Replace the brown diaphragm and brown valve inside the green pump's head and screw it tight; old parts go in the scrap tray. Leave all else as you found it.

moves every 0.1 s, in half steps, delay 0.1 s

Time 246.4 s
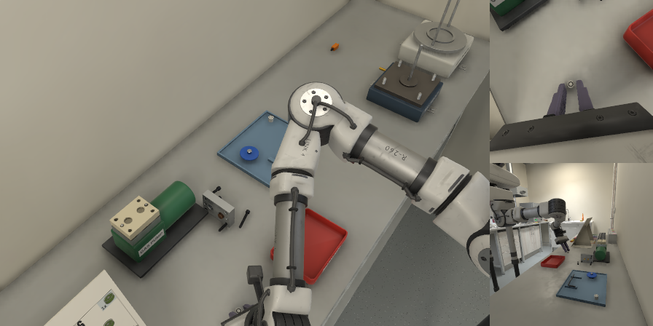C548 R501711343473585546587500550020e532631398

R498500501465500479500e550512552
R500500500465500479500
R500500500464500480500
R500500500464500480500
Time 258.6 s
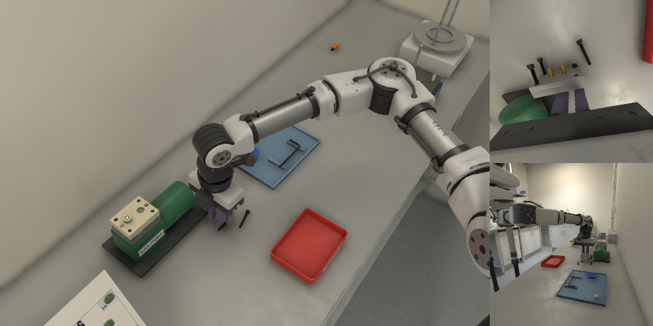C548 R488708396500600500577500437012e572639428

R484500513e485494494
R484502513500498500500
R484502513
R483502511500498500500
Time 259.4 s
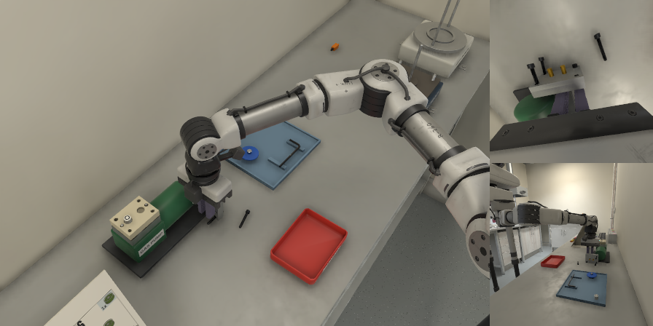C548 R482708400500600500578500437012e568639426

R494498492494500505500
R491498489492500506500
R489498486491498508500
R489498486489498509500
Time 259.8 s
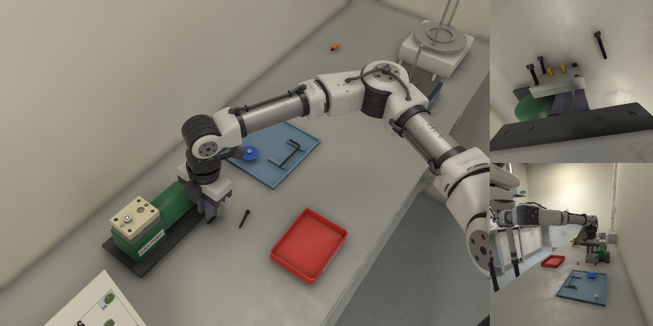C548 R482708399498600497578500437012e569640427

R489500486489500509500
R493500488491500508500
R494500489494500505500
R495498494495500504500
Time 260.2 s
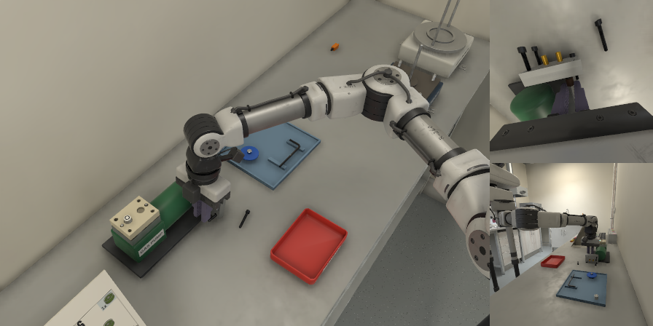C548 R480707397493599490578500438012e570643427

R495498494495500504500
R495500494
R495500494497500503500
R496500495
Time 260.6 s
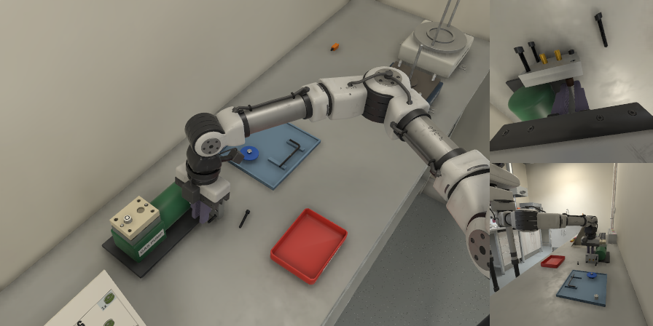C548 R479707396491599488578500438012e571644427

hold
hold
hold
R497484497503500497500
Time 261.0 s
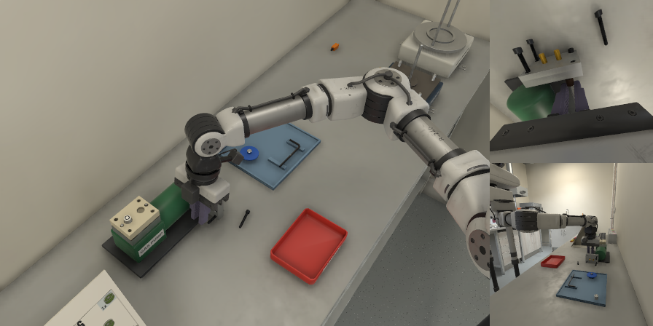C548 R478707395490599487578500438012e571645427

R495464494505500496500
R495440494506500495500e484454493
R497426497506500495500e489446493
R499426498505500496500e488448492
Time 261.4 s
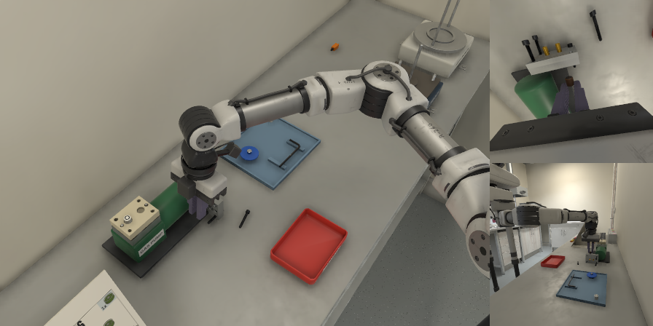C548 R478699394493599490578500438012e569640426

R502434499505498496500
R515438496503494497500
R532440489502490499500
R563460480503486500500
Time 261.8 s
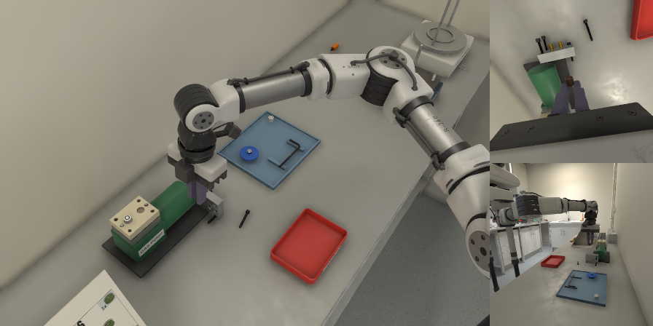C548 R479685394495600493580500440012e568631425

R587482471504484499500e561480518
R602496467505484496500e569484519
R605498465503484495500e567488516
R605500465505484496500e568492515
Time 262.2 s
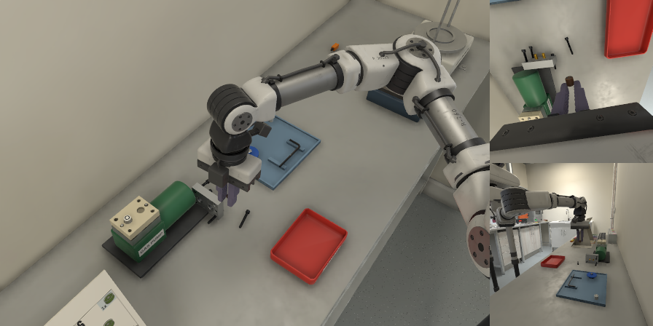C548 R497681388496600496586501448012e579627428

R605502465503484497500e567492510
R603510466502484496500
R599524467503484495500
R580552472502484496500
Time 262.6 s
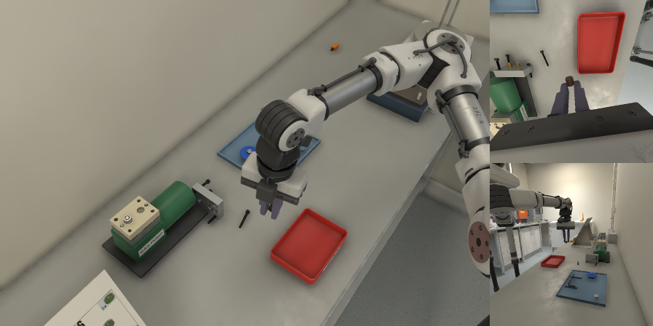C548 R518683381498600498591501458012e593626431

R558576479502488499500
R531584488502492499500e513534507
R513574494502496499500e497528503
R503546497e493518501
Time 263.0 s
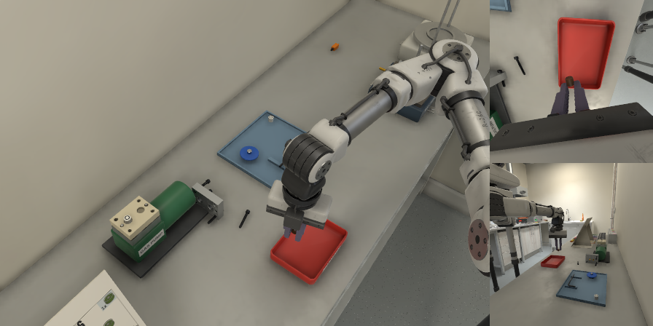C548 R528697377500600500594500466012e600631432

R500518500
hold
hold
hold
R500526500500498500500
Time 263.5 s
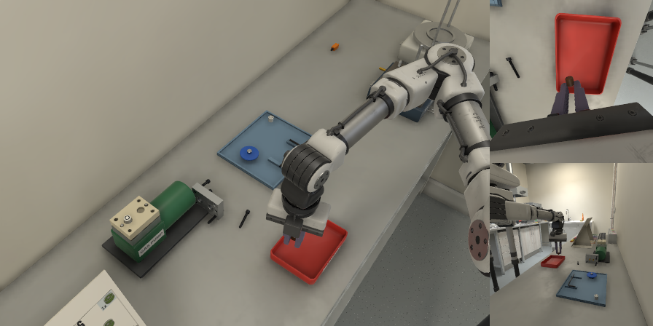C548 R528701377500600500594500466012e599634433

R499550498
R499558498
R499546498
R500526500
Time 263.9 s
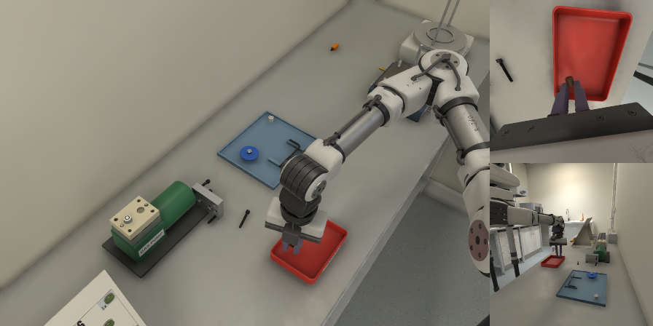C548 R528709377500600500594500467012e598638433

R500510500
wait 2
R500500500500500500510
R500500500500500500507
hold
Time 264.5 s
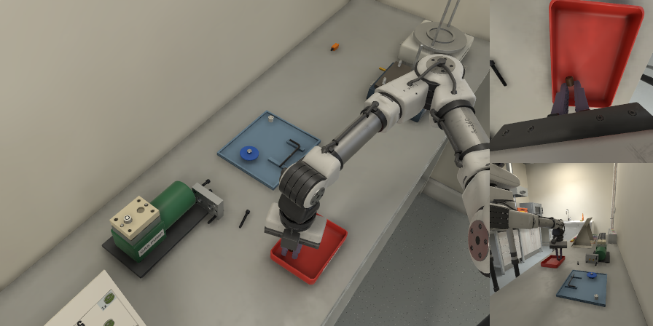C548 R528712377500600500594500467012e598640433

hold
hold
hold
R500498500
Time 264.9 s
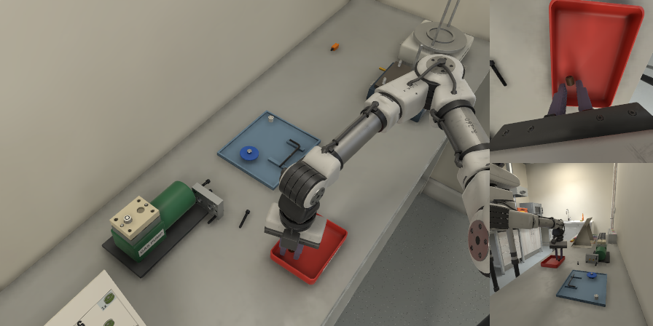C548 R528712377500600500594500467019e598640433

R500494500
R500484500
R500472500e502480499
R500458500e504472499
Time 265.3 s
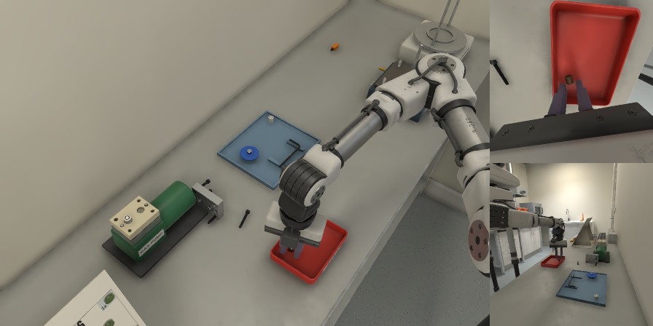C548 R528710377500600500594500467019e598639433

R500448500e507468499
R500454500
R500476500
R500494500
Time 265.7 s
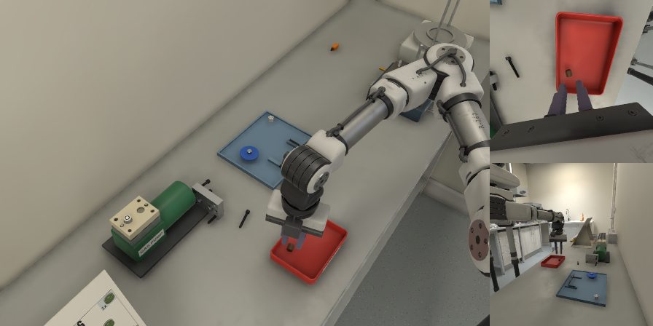C548 R528701377500600500594500467019e599634433

hold
hold
R500464500500490500540
R498428501499478498540
R486400501500462500540
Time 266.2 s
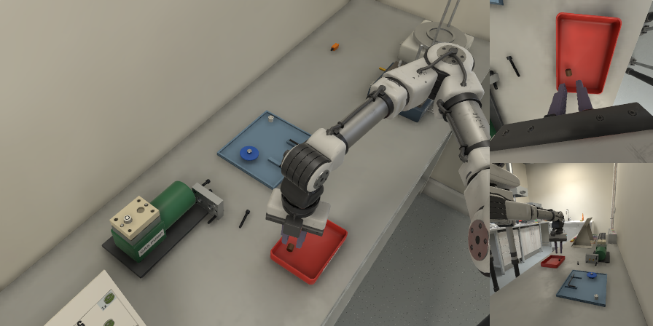C548 R528699377500600500595500469019e599633432

R467398503500446500540
R434418504500424500540e445476493
R407448505499406498536e414498489
R387476506499398498500e398512485
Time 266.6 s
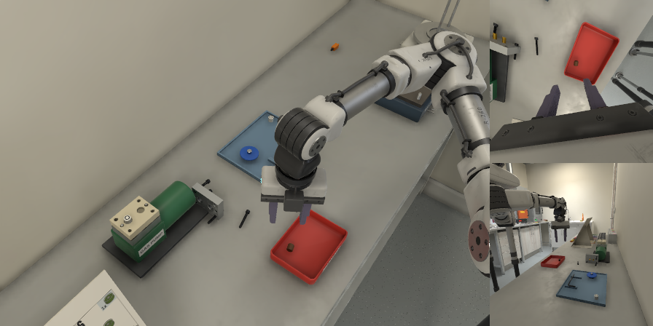C548 R522680378500600500600500504053e594626431

R381494508497398500500e400520480
R381502508498398501500e399522473
R381502508498396501500e402520468
R380502507501396502500e406516463
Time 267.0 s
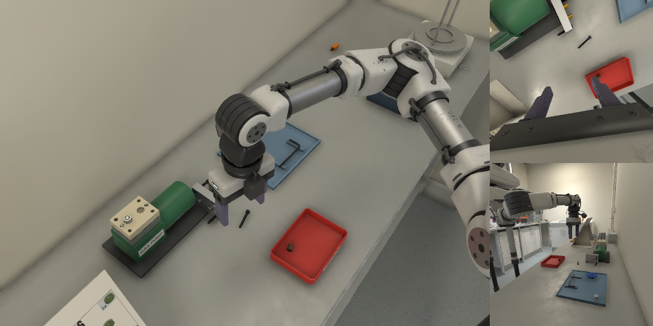C548 R499676379501600499573500568075e574629427

R378502508500398503500e408510456
R378502508500398503500e407508449
R379504510501398502500e410506442
R379504510501398502500e411502433
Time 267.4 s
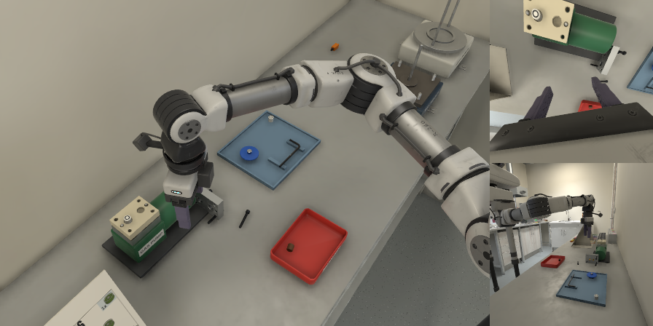C548 R474676381501600499510501599075e555632419

R384506509500398503500e411502428
R407514505498396501500e434508437
R437526504500402503500e451512455
R467524503500434503500
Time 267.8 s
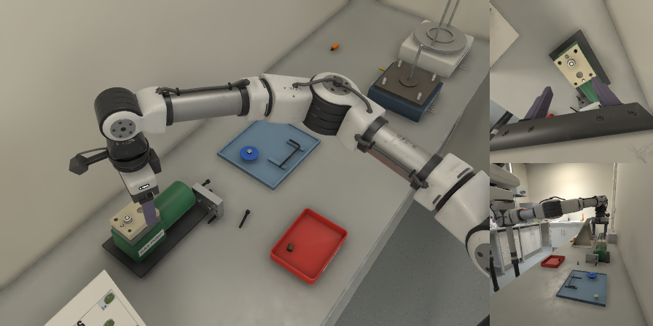C548 R452677382501600499443501582075e538633405

hold
hold
hold
hold
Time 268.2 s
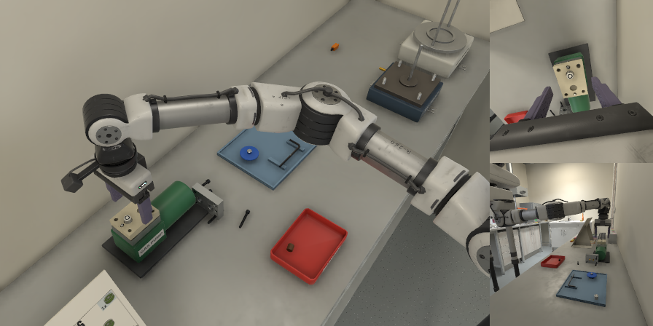C548 R448680382500600499422501562075e535634402

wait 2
R500520500
R500538503503502500500
R500546503
R500538500
